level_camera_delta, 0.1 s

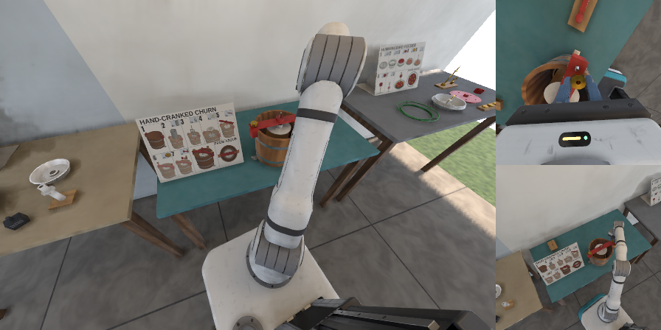R 256 409 669, 0 100 -1, 74 -1 -67, 28. Base. Camera 1413, 0 77 64, 100 0 0

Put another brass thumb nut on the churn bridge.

R499502500500500500472 B500500500
